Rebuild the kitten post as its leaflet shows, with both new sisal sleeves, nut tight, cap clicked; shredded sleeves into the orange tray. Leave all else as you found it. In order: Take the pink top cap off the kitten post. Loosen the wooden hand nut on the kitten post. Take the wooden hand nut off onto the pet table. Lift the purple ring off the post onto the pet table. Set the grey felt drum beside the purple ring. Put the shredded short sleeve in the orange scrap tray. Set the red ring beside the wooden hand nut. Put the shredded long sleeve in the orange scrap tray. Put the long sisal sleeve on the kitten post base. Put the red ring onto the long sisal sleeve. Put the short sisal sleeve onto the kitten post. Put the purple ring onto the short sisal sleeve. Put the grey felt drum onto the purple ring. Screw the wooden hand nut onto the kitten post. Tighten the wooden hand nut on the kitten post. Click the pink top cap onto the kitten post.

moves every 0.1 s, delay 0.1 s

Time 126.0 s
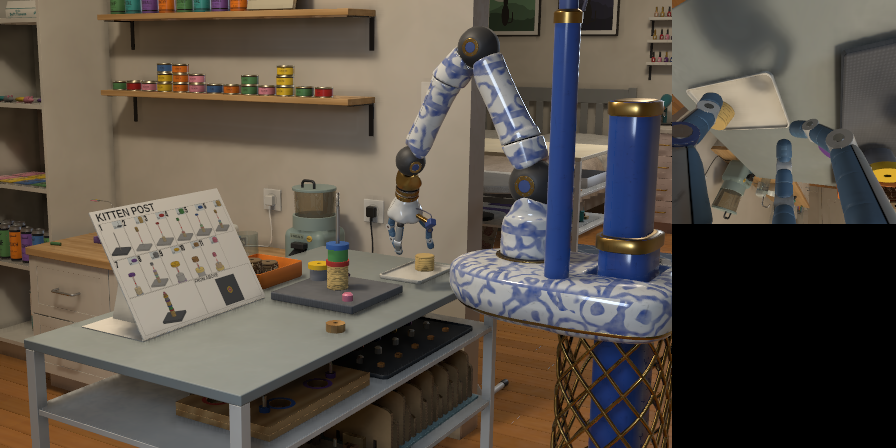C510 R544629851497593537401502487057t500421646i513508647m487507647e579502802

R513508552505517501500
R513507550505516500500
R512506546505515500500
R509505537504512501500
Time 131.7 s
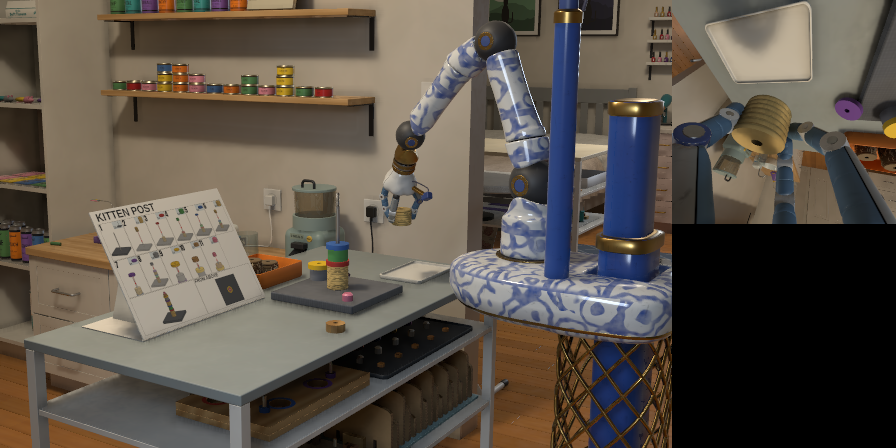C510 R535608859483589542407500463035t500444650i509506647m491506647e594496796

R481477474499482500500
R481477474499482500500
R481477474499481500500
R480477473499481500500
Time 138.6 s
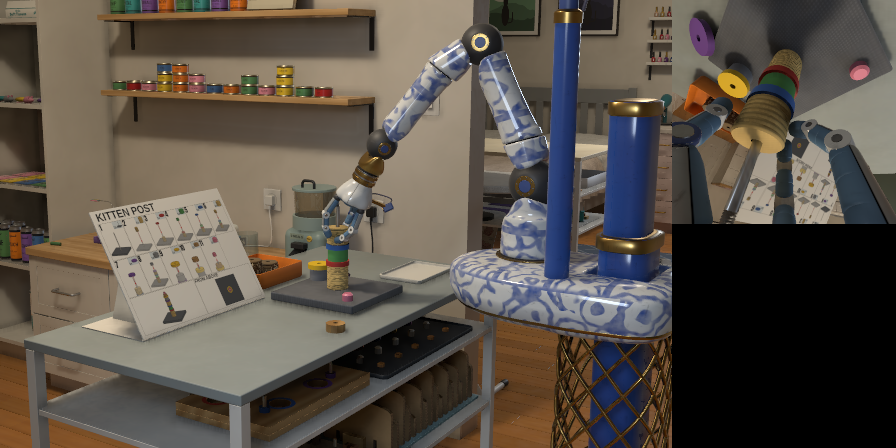C510 R499613810456589512468497405050t500430647i513507647m487508647e583498793

Rt500497500
Rt500498500
R501500499
R505498495t500498500
R510495491
R519492490t500498500
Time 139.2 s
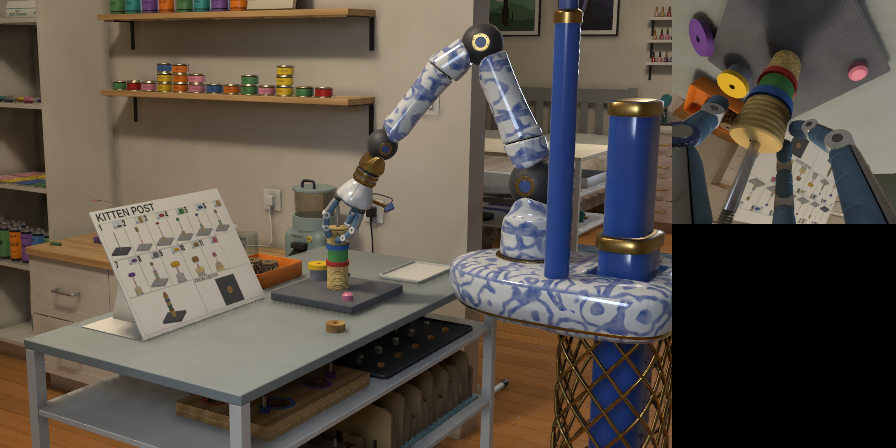C510 R500612808456589512468497405053t500426647i513507647m487508647e585497792

R526490490t500497500
R525491493t500497499
R518494495t500497499
R509497497
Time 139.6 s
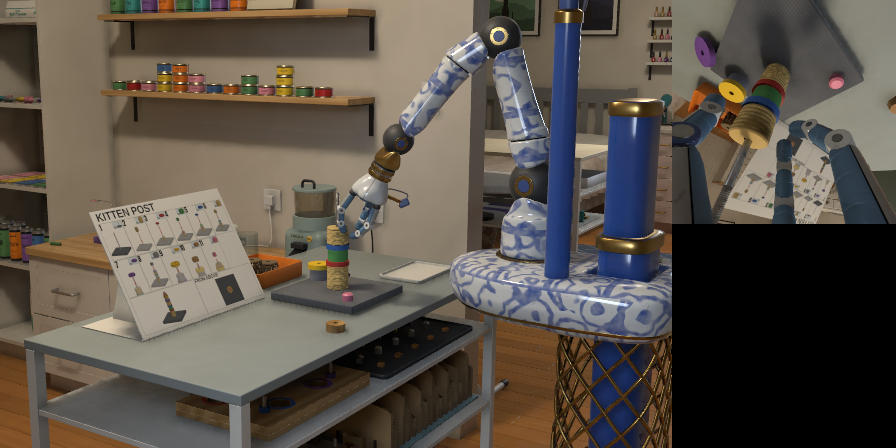C510 R510608805455589512468497405055t500423646i513507647m487508647e595494787

hold
hold
hold
R509501503497503499500t500534501i525514500m475514500
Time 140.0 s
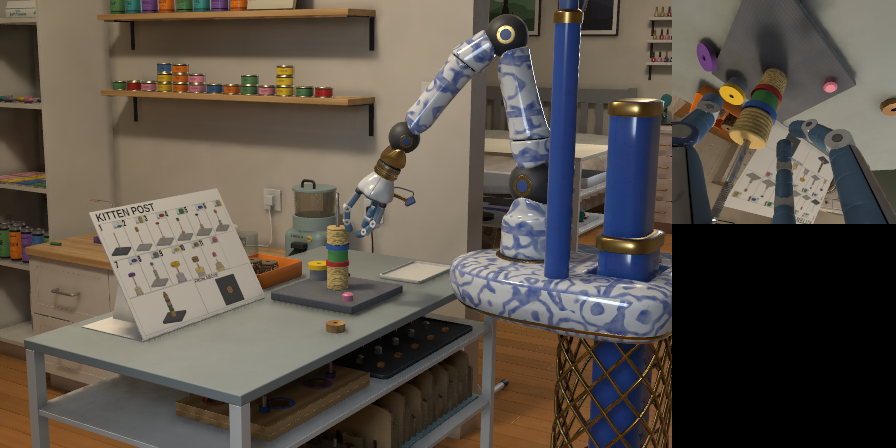C510 R511608804456589512468497405056t500422646i513507647m487508647e595494786

R519502506494508497500t500535501
R527504512490513496500
R530507517486517495500i510506499
R525509523483519495500
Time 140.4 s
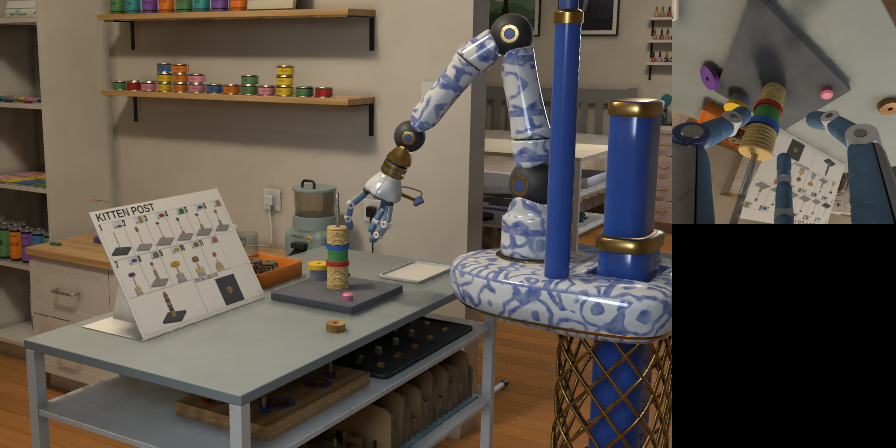C510 R520609808461592508454488412068t500455647i536520647m464521647e600493787

R517512526482520494500
R508514531483520494500e491510540
R501516535483520494500
R492518539483520494500
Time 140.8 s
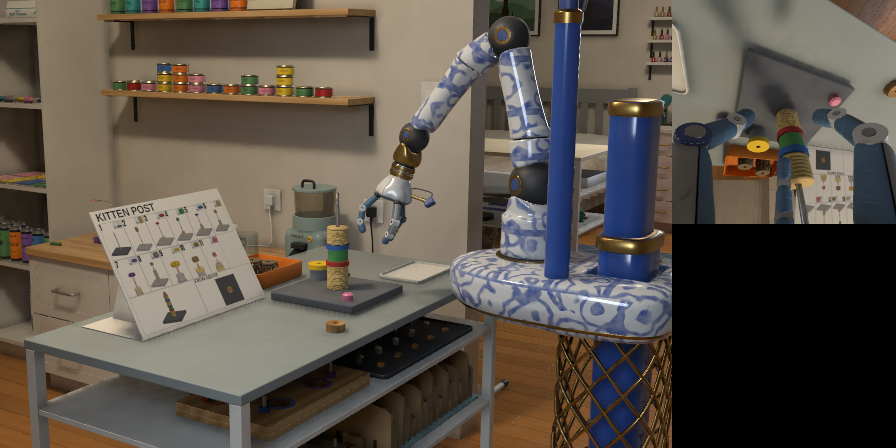C510 R527615820469595494430473434071t500456647i538522647m462522647e596497803

R485521541483520494500
R479522543484520494500
R477522544484520495500
R476523544485520495500
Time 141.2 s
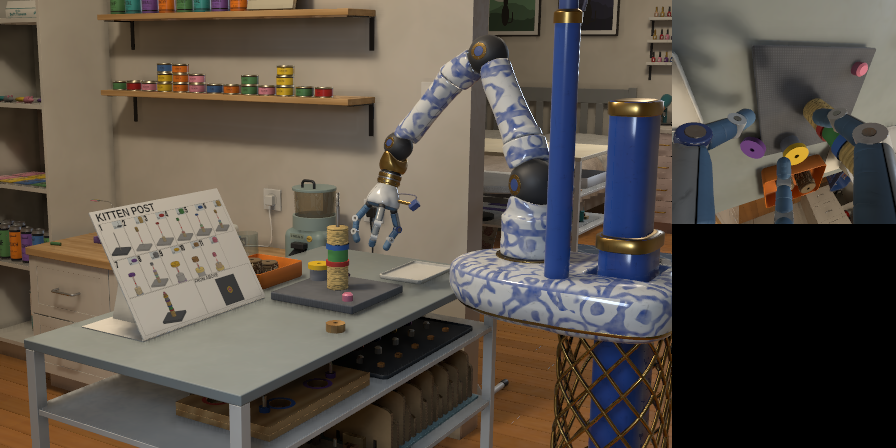C510 R520624837474594478412468467071t500456647i538522647m462522647e586511825

R476523545485520495500
R476522542485519495500
R478519538487517496500
R484514529490513497500
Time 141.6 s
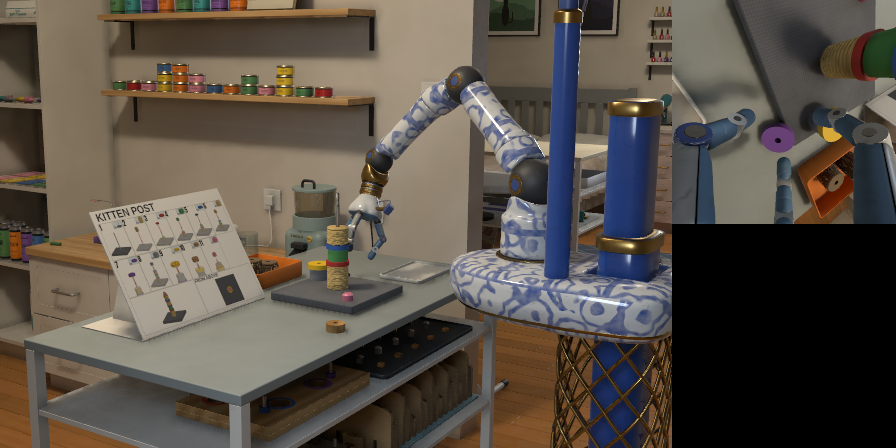C510 R510634855474589463404472501071t500456647i538522647m462522647e577531840

R489510519494509499500
R494505509497505500500
hold
R499499500
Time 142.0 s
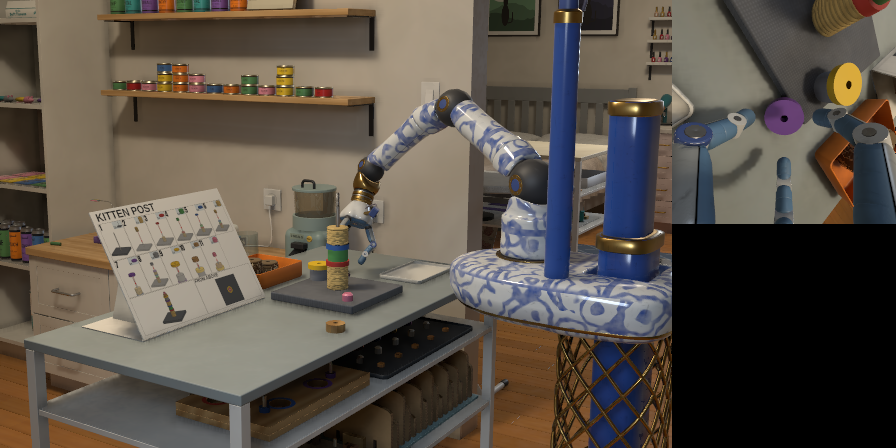C510 R506638862472587458404475513071t500456647i538522647m462522647e574538843

hold
R499500500t500502500i498499500m502499500
R498506497501499500500t500504499i495497499m505497499
R495513494502498500500t500502500i498499500m502499500
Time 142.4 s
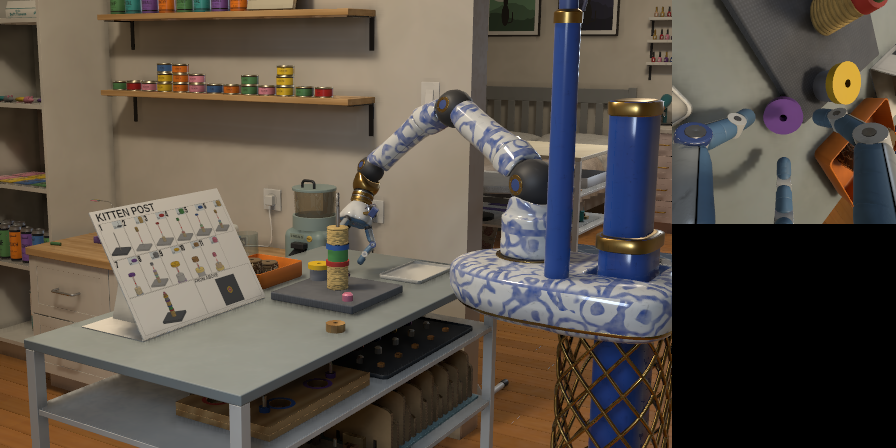C510 R505638862472587459404475513070t500457647i537521647m463521647e574539843

R493518493
R493519492500499500500
R495515493
R497510494
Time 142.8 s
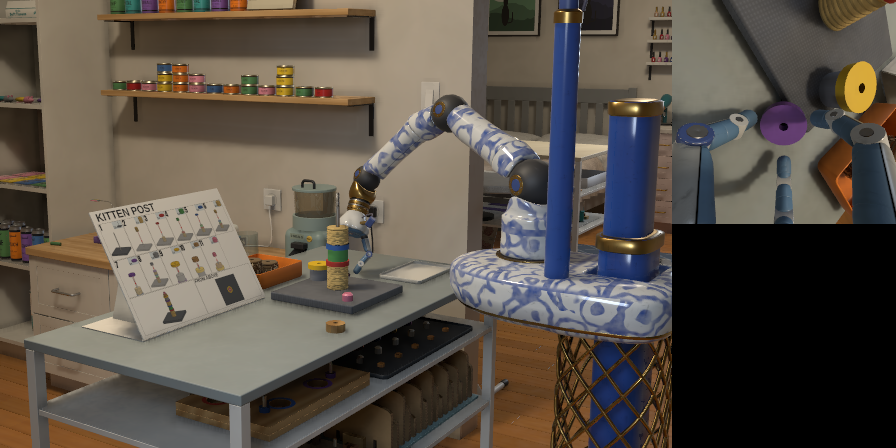C510 R503646859473587459404475511066t500459647i535520647m464520647e571543844

R499505497
hold
R500500500
hold
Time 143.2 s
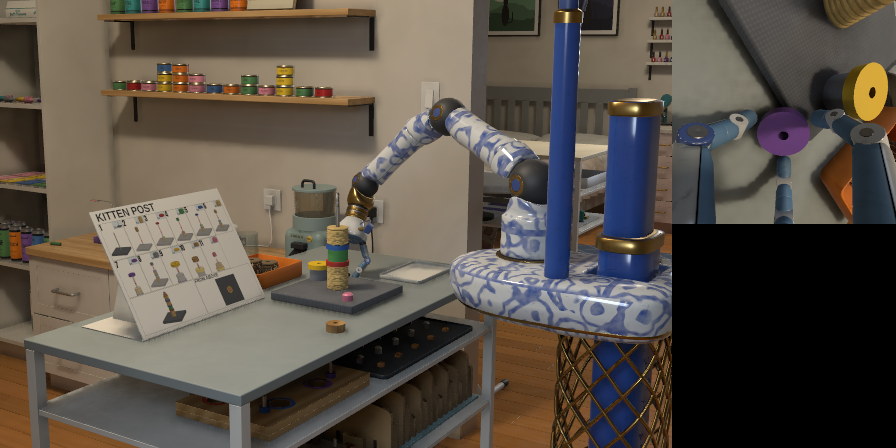C510 R502648858473587459404475511066t500459647i535520647m464520647e570543844

Rt500503500i497499500m503499500
Rt500506500i496497500m505498500
Ri496497500
Rt500506500i496497500m504497500
R500500500t500506500i495498500m504497500
Rt500506500i495498500m504497500
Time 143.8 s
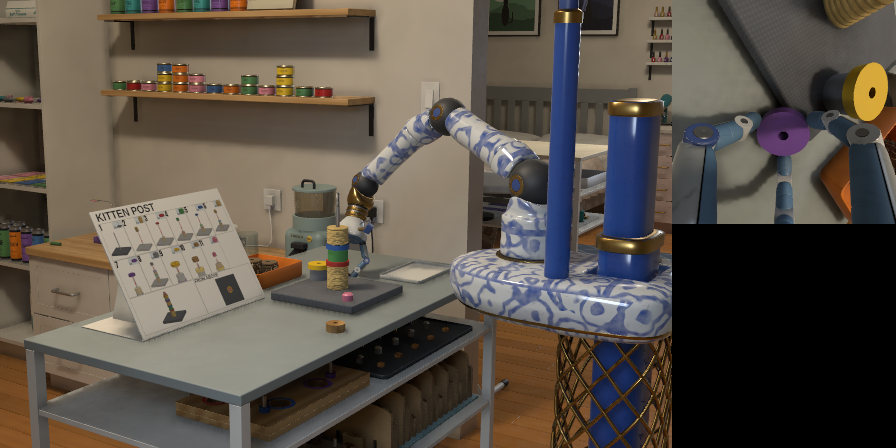C510 R502648858473587459404475511054t500465647i531517647m469518647e570543844

Rt500501500i499500500m501499500
Rt500504498i496497498m505497498
R500500500500501500500t500507497i491494497m509495497
Rt500511497i488492496m512493496
R500499500t500510497
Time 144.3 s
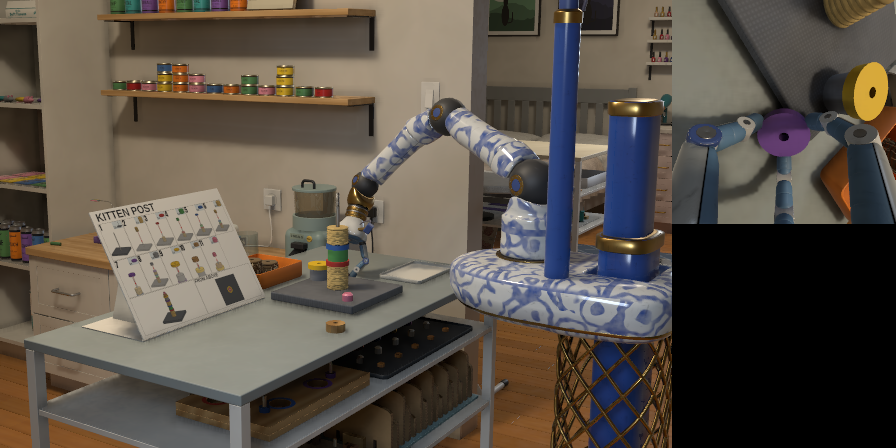C510 R502648858472587459404475512051t500467646i529517646m471517646e570543844

R501493502
R503485503
R504475503500499500500
R503466502501497500500
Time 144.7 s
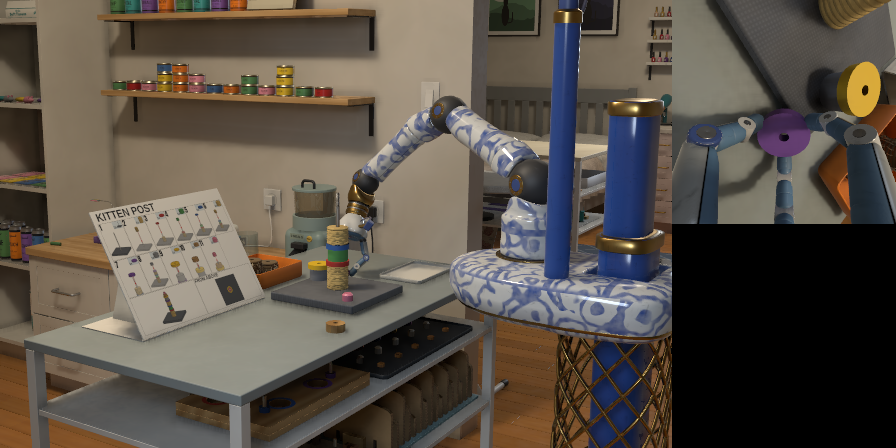C510 R503643859472587459404475512050t500468647i529517646m471517646e572539843

R502461498503492500500
R501462493505486500500
R499468490506483500500
R498474489506483501500
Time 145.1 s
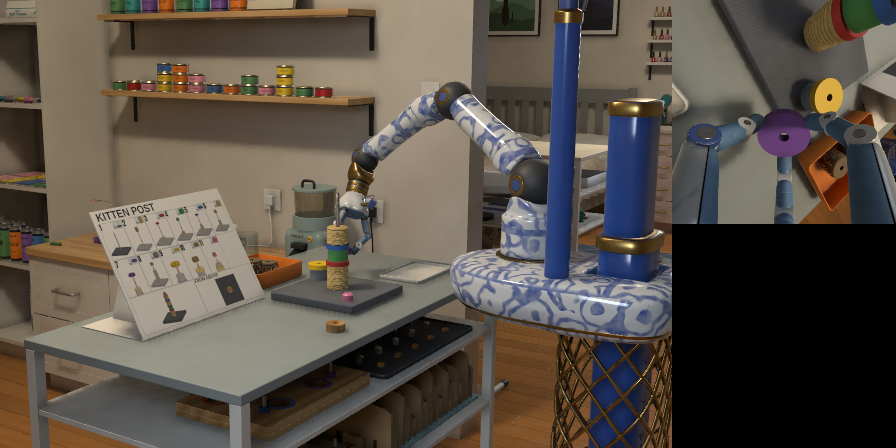C510 R504627857478589461403474496050t500468647i529517646m471517646e573530837

R498477488506483501500
R499477488507483501500
R499478488507483500500
R499478487506482500500
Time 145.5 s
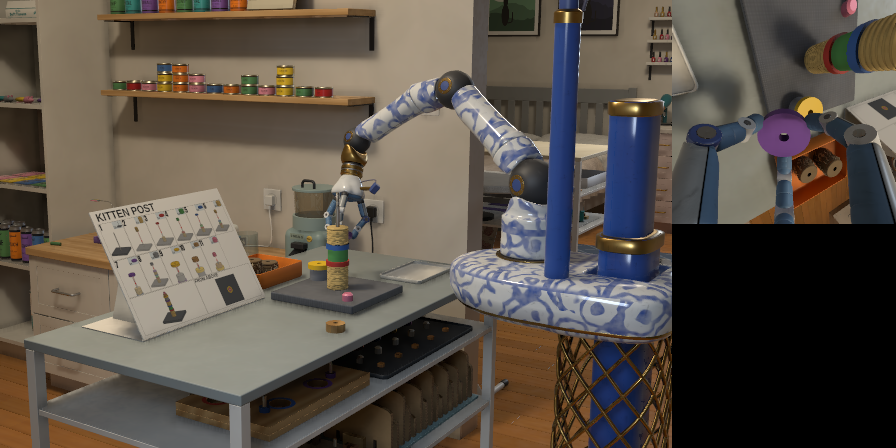C510 R503617853485593466408474469050t500468647i529517646m471517646e573524831

R498478488506482501500
R498478488507483501500
R499478487507483501500
R499478487506483500500
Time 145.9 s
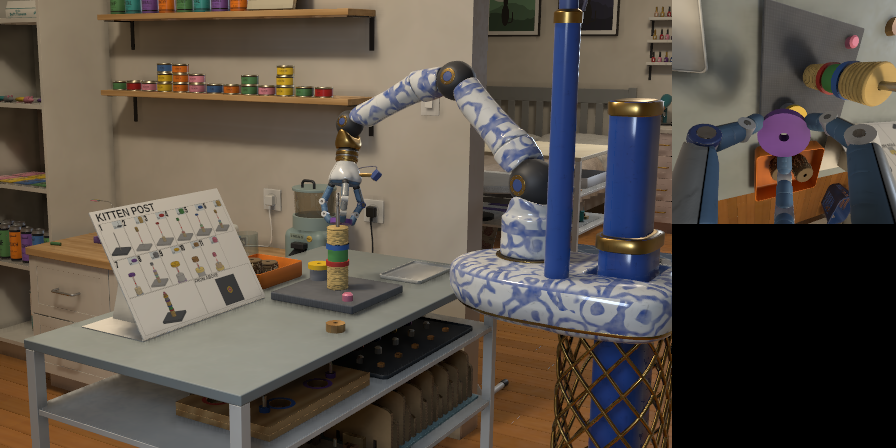C510 R503608847493596472420478444050t500468647i529517646m471517646e573518825

R499478488506483500500
R498478488507483501500
R499478488507483501500
R499478487506483501500
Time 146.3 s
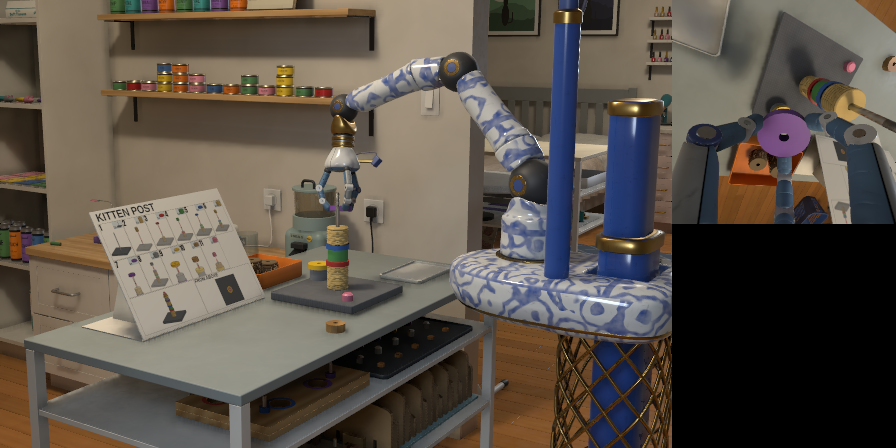C510 R502598842497598481438483423050t500468647i529517646m471517646e574513819

R499478487506483500500
R499478488507483500500
R499478487507482501500m510492496
R499478486506483501500
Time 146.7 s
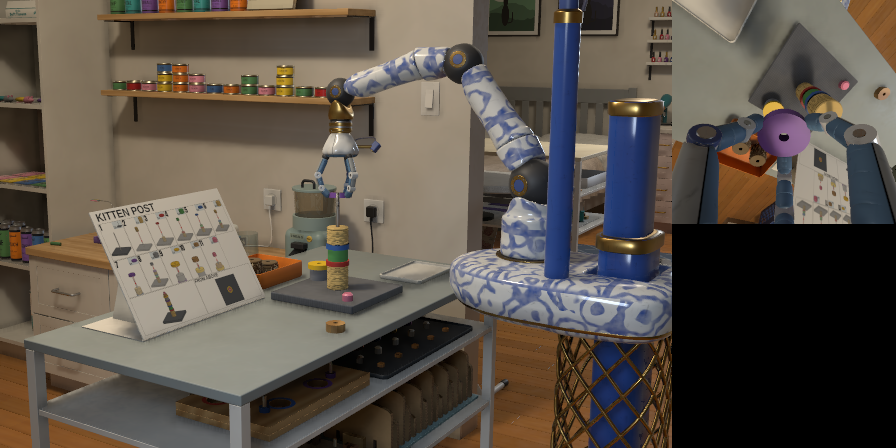C510 R502589837500600490460491409050t500468647i529517646m471517646e576508813

R499479483506483501500
R498481477506484501500
R497488468505489500500
R497496463503494500500
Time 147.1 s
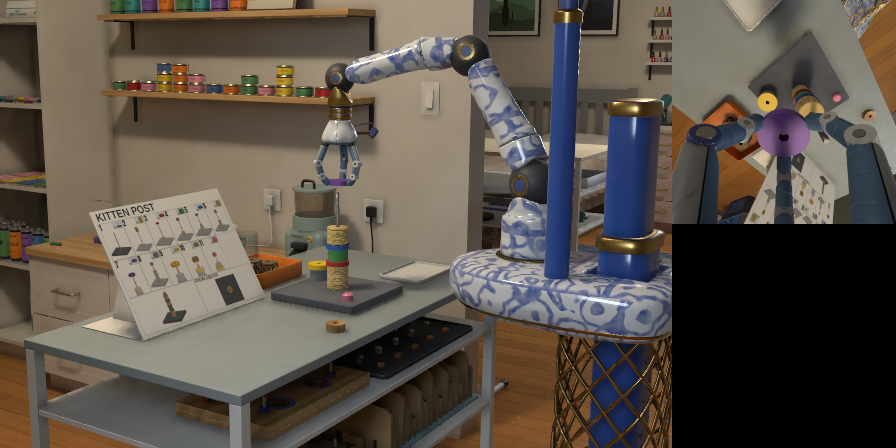C510 R501580828500600500484499401050t500467647i529517646m471517646e579503805

R497500468
R498501476
R499501487
R499500496
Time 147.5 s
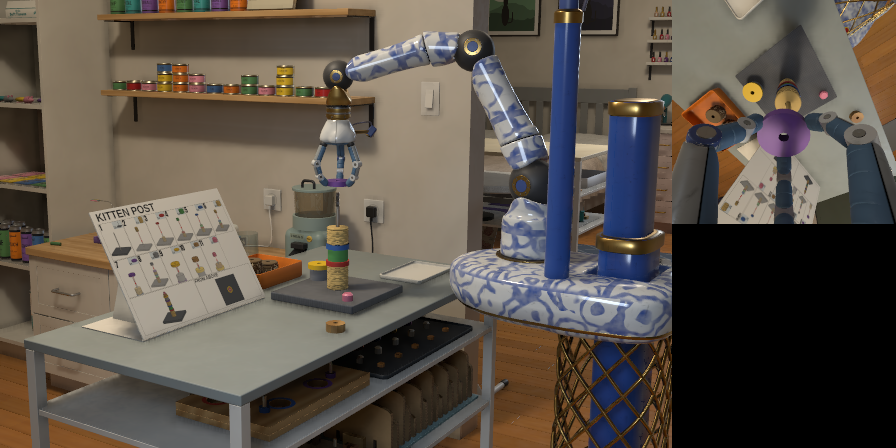C510 R500580816500600501487501401050t500467647i529517646m471517646e579502801

R500500500499500500500i490492496
hold
hold
R500502500
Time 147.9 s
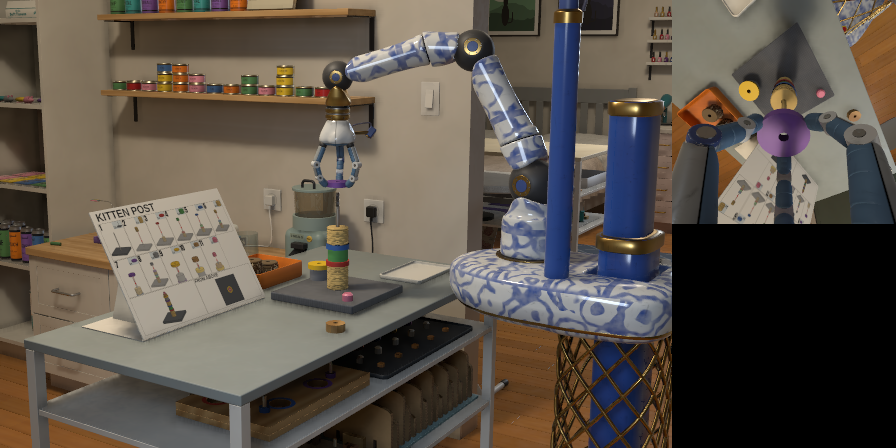C510 R500581816500600501487501401050t500467647i529516646m471516646e579502801

R500504501
R500505501500500499500
R500505500
R499505500
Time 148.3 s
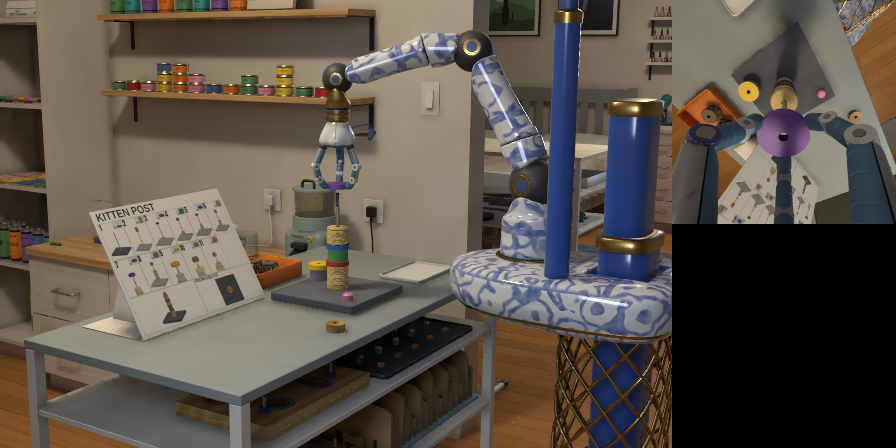C510 R500582816500600501487501401050t500467647i529516646m471516646e578502802

R500506500499500500500
R500506500
R500505500
R500505500
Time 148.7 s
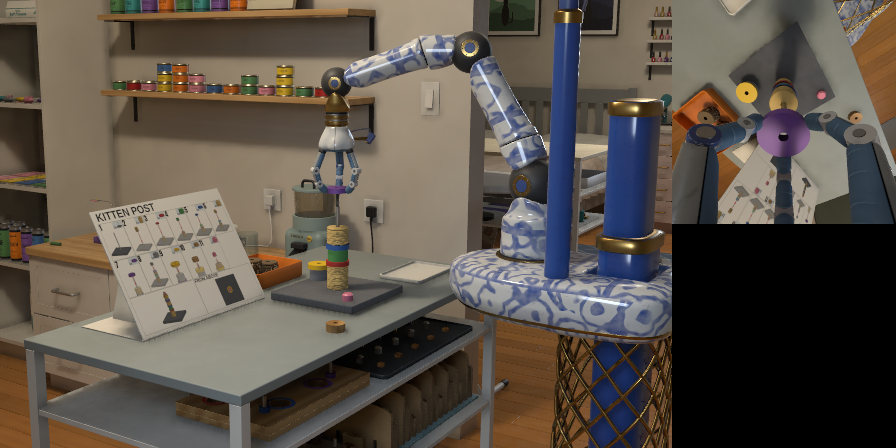C510 R500585816501600500487500401050t500467647i529516646m471516646e578503803

R500505500
R500505500
R500505500
R500505500
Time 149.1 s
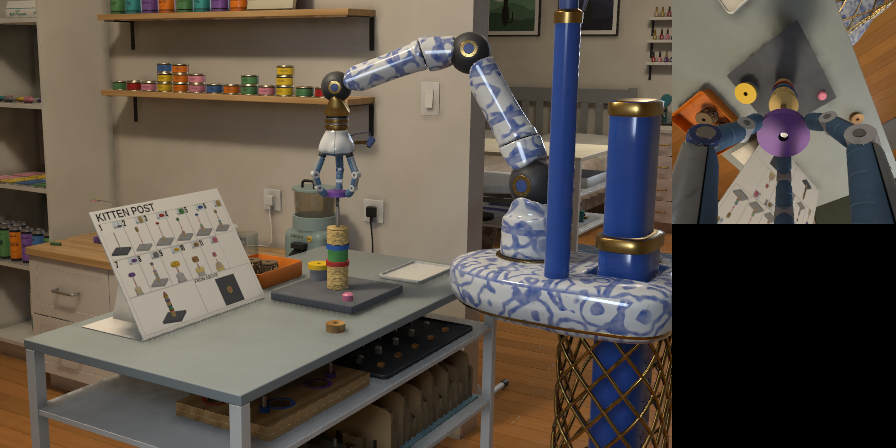C510 R500587816501600500487500401050t500467647i529516646m472516646e577503803

R500505500
R500505500
R500505500
R501505500
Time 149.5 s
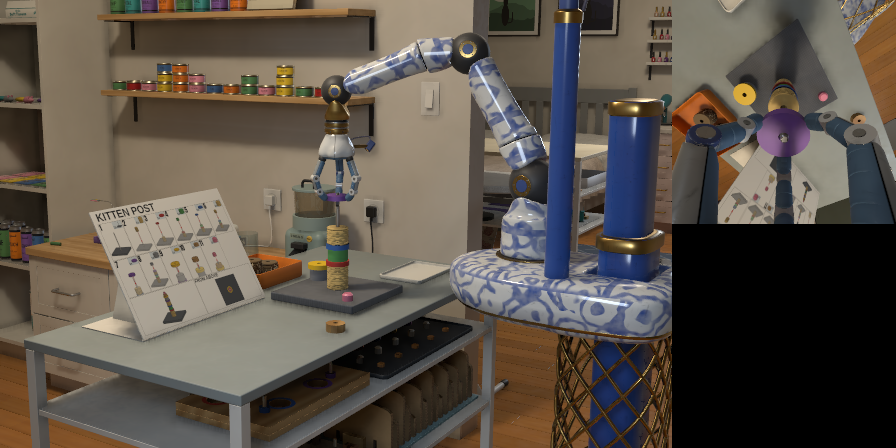C510 R500589816501600500487500401050t500467647i529516646m472516646e577504803

R500505500
R500505500
R500506500
R500505500
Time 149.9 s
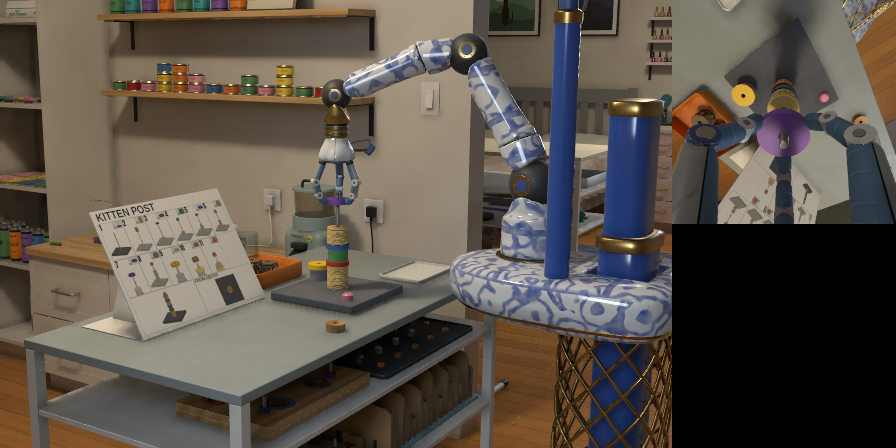C510 R500592816501600500487500401050t500467647i529516646m472516646e576504804

R500504500
R501503500
R501503500
R500501501
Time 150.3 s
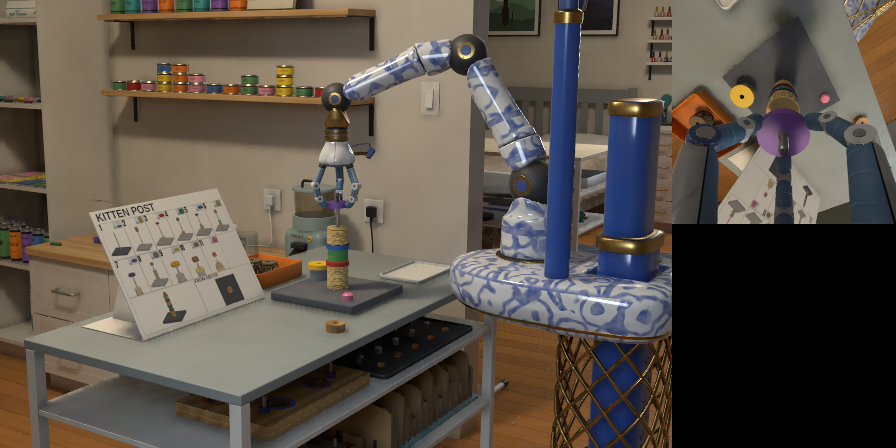C510 R500594816501600500487500401050t500467647i529516646m472516646e576504804

hold
hold
hold
R500506500
